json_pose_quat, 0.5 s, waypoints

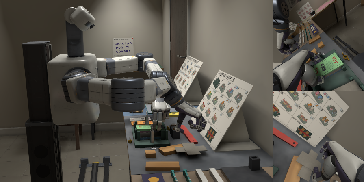R 497 -216 888, 0 1 -100, 100 0 0, 34, tips 15 13 109, 15 81 111, 6 43 74, -10 40 66, -21 39 59. L 379 -47 867, -9 0 -100, -2 100 0, 45, tips 14 -16 124, 23 -76 125, 6 -76 125, -10 -43 56, -22 -42 51. Base. Camera 213 -1449 1328, 6 98 -21, 100 -7 -3
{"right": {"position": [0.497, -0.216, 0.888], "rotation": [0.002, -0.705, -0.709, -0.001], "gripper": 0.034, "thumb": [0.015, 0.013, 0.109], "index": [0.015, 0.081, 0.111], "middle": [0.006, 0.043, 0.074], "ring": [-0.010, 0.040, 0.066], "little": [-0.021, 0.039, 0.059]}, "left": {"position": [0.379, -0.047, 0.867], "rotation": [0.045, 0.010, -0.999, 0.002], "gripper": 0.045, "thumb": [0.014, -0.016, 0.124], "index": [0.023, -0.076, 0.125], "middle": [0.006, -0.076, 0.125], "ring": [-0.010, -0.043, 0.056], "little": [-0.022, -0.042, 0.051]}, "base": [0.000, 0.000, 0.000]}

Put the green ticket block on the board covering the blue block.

{"right": {"position": [0.498, -0.216, 0.888], "little": [-0.022, 0.039, 0.059]}, "left": {"position": [0.379, -0.047, 0.845], "rotation": [0.022, 0.010, -1.000, -0.002], "gripper": 0.031, "thumb": [0.015, -0.032, 0.122], "index": [0.023, -0.068, 0.124], "middle": [0.006, -0.069, 0.124], "little": [-0.021, -0.041, 0.052]}}
